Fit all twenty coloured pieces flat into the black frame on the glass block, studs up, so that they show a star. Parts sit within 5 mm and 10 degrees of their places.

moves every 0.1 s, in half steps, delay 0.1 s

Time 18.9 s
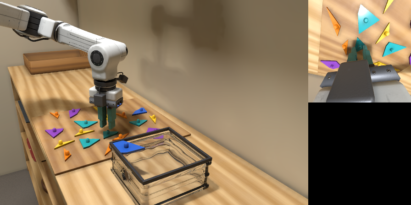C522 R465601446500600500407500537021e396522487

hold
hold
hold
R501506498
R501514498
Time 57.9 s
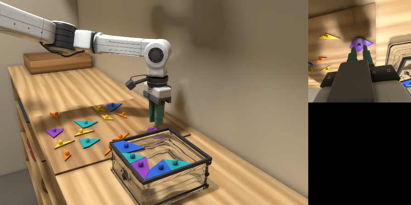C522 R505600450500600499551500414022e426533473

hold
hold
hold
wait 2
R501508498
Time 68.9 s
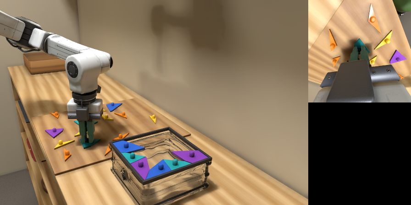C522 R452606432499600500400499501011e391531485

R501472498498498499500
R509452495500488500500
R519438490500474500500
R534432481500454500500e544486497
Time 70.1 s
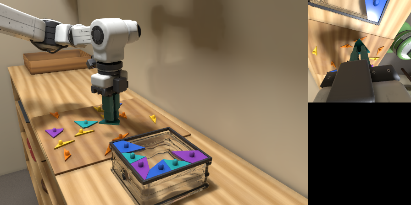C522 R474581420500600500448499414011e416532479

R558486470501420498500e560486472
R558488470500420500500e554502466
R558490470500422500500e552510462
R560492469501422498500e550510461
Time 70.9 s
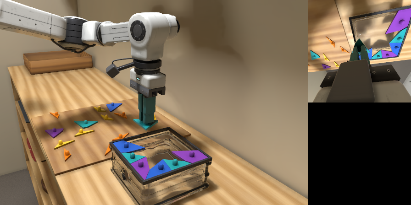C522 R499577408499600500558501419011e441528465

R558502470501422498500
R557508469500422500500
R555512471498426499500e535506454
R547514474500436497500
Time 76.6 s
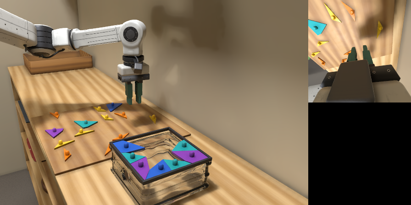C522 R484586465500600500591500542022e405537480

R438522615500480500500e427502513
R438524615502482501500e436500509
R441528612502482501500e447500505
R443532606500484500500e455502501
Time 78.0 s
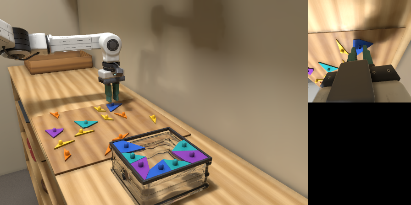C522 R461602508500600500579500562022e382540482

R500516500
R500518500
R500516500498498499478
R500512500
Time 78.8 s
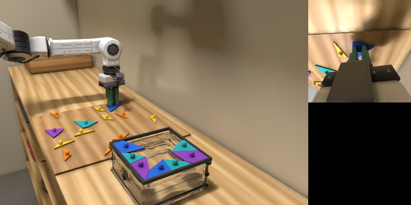C522 R461606508500600499578500562012e383542481

hold
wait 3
R500488500
R503474497500504500500
R508456484500514500500
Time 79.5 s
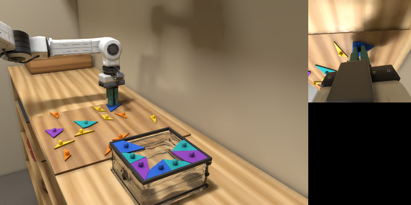C522 R461606508500600499578500562010e383542481

R517444467500526500500
R526440446500544500500e513470513
R536446428500560500500e521468512
R542456418500568500500e531474510
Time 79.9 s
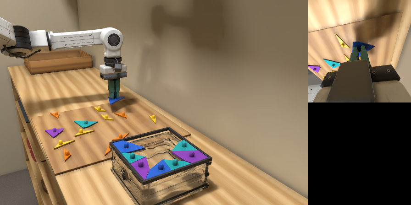C522 R464595501500600500589500546010e383537483

R544464415500572500500e539480506
R544468415500572500500e544480503
R543472414499572502500e548480501
R543476414499572502500e552482499
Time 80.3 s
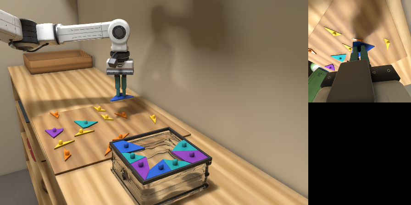C522 R473586484500600500600500496010e391532485

R544480412500572500500e555484496
R544482412498572499500e559484492
R543482414498574499500e564482488
R544486415500574500500e567484485
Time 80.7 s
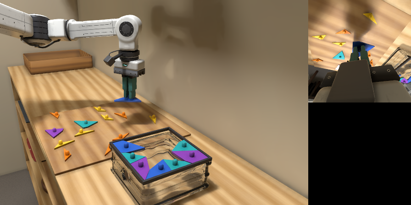C522 R483582465500600500584500445010e403528484

R544488412500572500500e571484481
R544488412500572500500e570484478
R543490414500572500500e571482473
R544492415499572502500
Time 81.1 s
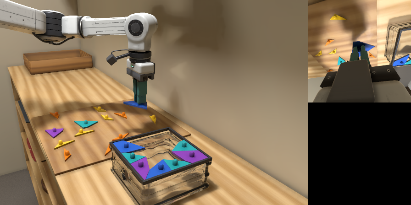C522 R493579447500600500543500410010e417525480

R544494415500574500500
R544498412498574499500
R544498412498572499500
R544502415500572500500e569484451
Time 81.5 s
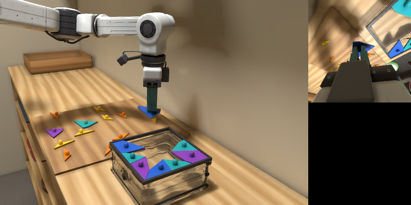C522 R502578429499600500490500400010e433522473

R542506418500570500500
R535510430500560500500
R529514443498546499500
R518518463500530497500
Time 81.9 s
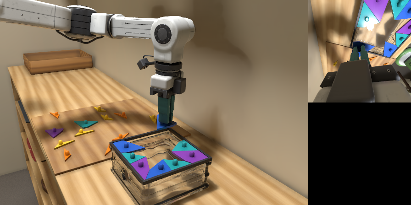C522 R511579412499600500444500417010e446520462

R509518479501518498500
R504510493500508500500
hold
hold
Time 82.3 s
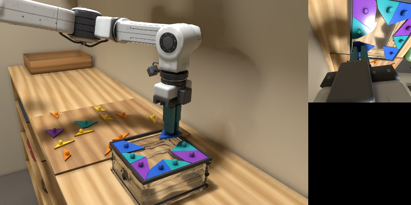C522 R514583406499600501431500427010e450522458

hold
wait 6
R500502500
R500506500
R500510500503500500500
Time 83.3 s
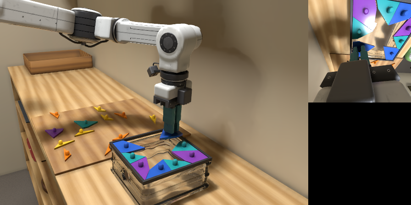C522 R514583406499600500432500427010e450522458

R500510500
R500510500
R499512502
R498512499
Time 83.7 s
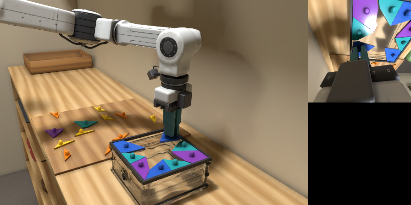C522 R514585406500600501432501427010e450523457

R502508501
R505504504
R503504505
R502504501
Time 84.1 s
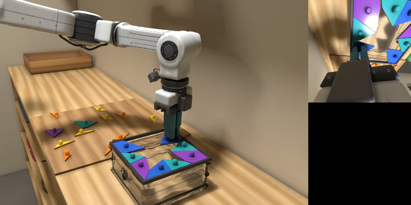C522 R514587407500600501432501427010e450524457

R500504500
hold
hold
R500500500500500500511
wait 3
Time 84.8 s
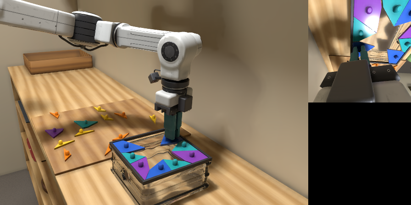C522 R515588407499600501432500427010e450524457

hold
R500500500
hold
hold
R500488500
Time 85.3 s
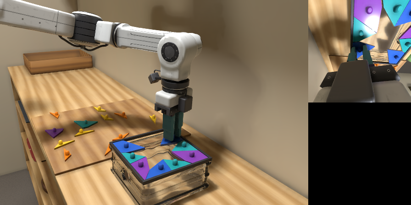C522 R515588407499600501432500427021e450524457

R496478502500498500500e499482507
R479468516500492500500
R459468534500486500500
R435476553500478500500
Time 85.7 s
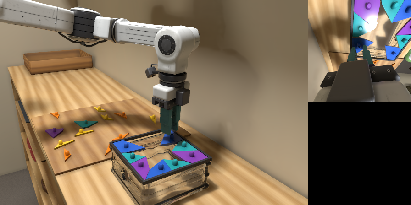C522 R512583409499600501434501424021e449522459

R416490568500470500500e419504570
R405502577500466500500e400512573
R401508579500466500500e391514569
R400514581499466502500e385514561
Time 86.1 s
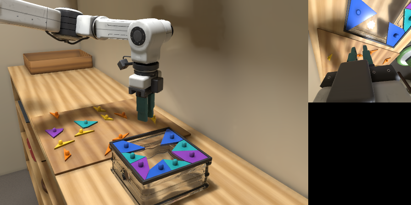C522 R494582424500600501452501412021e432522473

R400516581499466502500
R401520579499466502500
R402524577499466502500
R404526579500466500500e368514521
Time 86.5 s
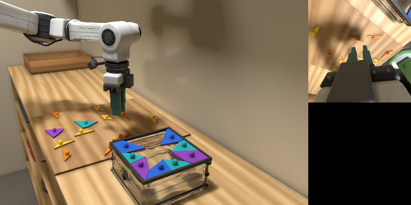C522 R473586440500600500475500403021e407526484

R402530577500466500500e368508513
R406534576500466500500
R413538571499468502500
R429540558499476502500
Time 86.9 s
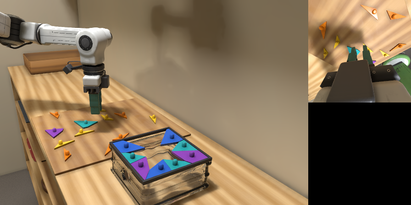C522 R452592456500600500500500400021e378529486

R446540543500482500500
R470536524502490501500
R487528510502496501500
R499514502
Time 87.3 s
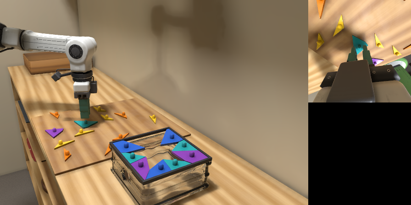C522 R443600464500600500512500401021e363533483

hold
hold
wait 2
R501508498
R501516498
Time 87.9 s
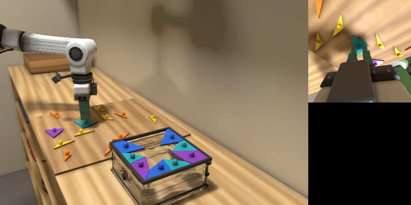C522 R443602464500600500512500401021e362534482

R500518500
R499514502500498500478
R500510500
R500504500500500500500e502496501
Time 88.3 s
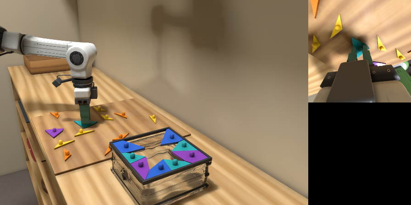C522 R443605464500600500513500401021e363536482

R500502500
hold
hold
hold
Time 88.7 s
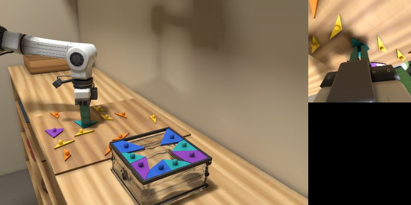C522 R443606464500600500512500401011e363535482

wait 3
R500488500
R503474497500502500500
R514456486500512500500
R530444470500526500500
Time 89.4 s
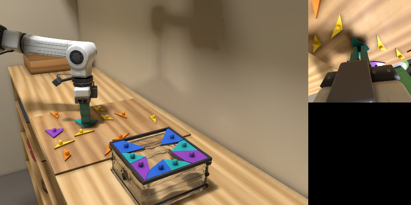C522 R443603464500600500512500401010e363534482

R549440453500542500500
R564444439500556500500
R573452428500564500500e609466515
R577458426500566500500e616468507
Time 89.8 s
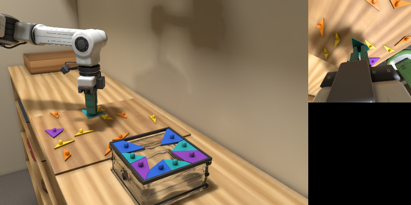C522 R453591455500600500483500401010e376528486

R578464424500566500500e619472497
R578470424500566500500e617476488
R578474424498568499500e616476476
R580478426498568499500
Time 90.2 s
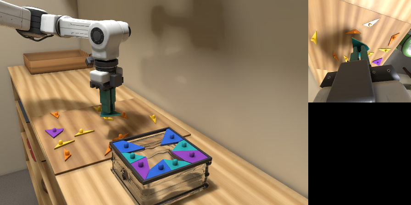C522 R469584439500600500439500421010e402522486

R579480423500568500500
R579484423500568500500
R578490424498568499500
R576496427500564497500e589486446
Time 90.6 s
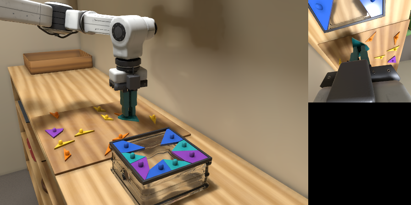C522 R486580423499600500408499461010e425518478

R565504437500556497500
R552510450500544500500
R534516468498528499500
R518518484500516497500
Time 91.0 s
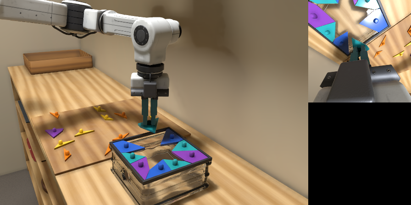C522 R500580410499600500400499501010e442517468

R505512497
hold
hold
hold
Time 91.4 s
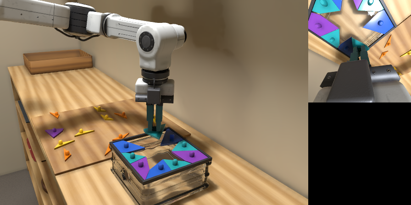C522 R503583408500600500400500508010e444518466

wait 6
R500500500
R500506500
R500510500
R500510500
R500510500
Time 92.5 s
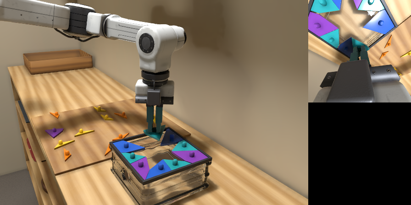C522 R503584408500600500400500508010e443519465

R498512499
R498512499
R502508501
R505506504
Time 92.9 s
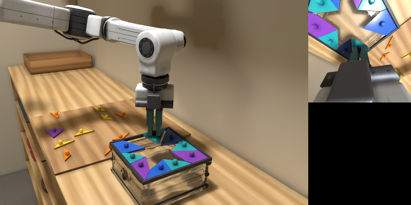C522 R503587408500600500400500508010e443520465

R503504505
R502504504
hold
hold
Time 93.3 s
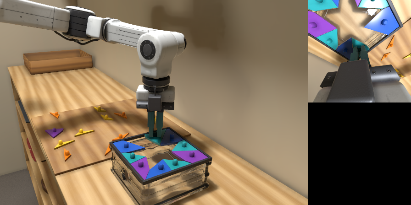C522 R503588409500600500400500508010e443521465

R500500500500500500512
hold
hold
hold
hold
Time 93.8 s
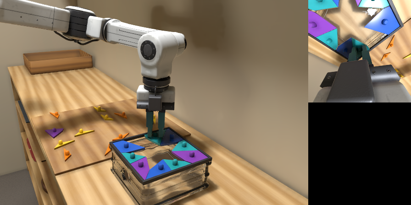C522 R503588409500600500400500508018e443521465

hold
R500490500
R496478502
R477468512500494500500e483480520
R456468526500488500500e465476536
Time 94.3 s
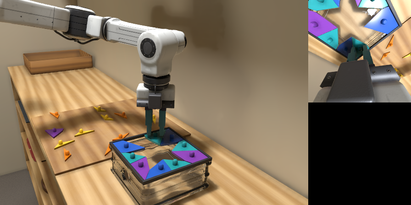C522 R503587409500600500400500508022e443520465

R427478541500482500500
R404490553500476500500
R391500560499472502500
R388508560500472503500e388506558
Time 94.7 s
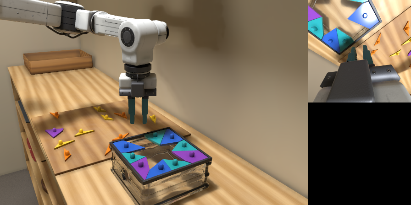C522 R489581417501600500400501496022e430517476

R386514559500472503500e381506550
R385516558502470501500e375506542
R384520555499470502500e365512531
R386524553499472502500e357510522
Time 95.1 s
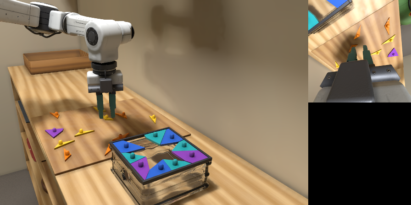C522 R465584429501600500403501475022e405519486

R384528552499472502500e355506510
R385530551502472501500
R388532548502474501500
R396536544500476500500
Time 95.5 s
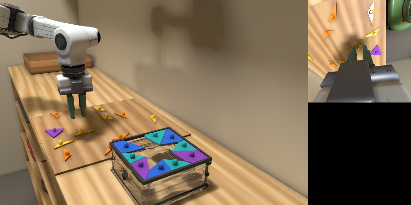C522 R440589440500600500411500455022e374521488

R414542535499480502500
R436542525499484502500
R464536515
R485526506502496501500
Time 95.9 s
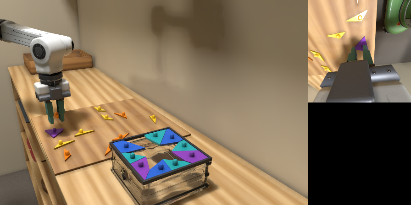C522 R422598448500600499418500442022e348522482

R499514502
R500504500
hold
hold
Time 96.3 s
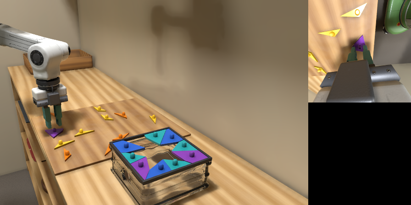C522 R420602449500600500420500441022e347523481

hold
R500506500
R500514500
R500518500
R500516500500500500478
R498512499
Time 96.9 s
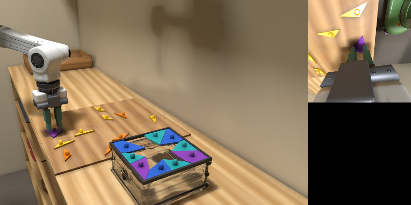C522 R420604449500600500420500441022e347524481

hold
hold
hold
hold
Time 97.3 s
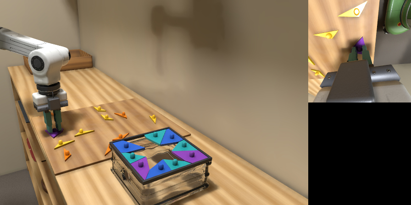C522 R420606448500600500420500441014e347525480

R500500500
hold
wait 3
R501488498
R504474498
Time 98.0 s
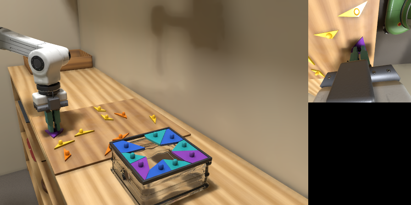C522 R420606448500600500420500441011e347525480

R518454491500498500500
R540438483500496500500
R571432468500494500500
R594436456500490500500
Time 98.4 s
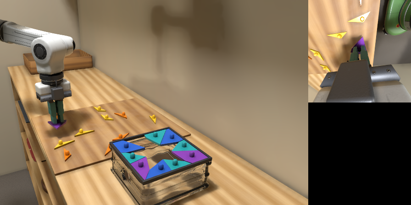C522 R424597447500600500420500439011e351523483

R610446446500488500500
R615454439500488500500e663508510
R616464435500488500500e664504496
R615470429500488500500e659504481
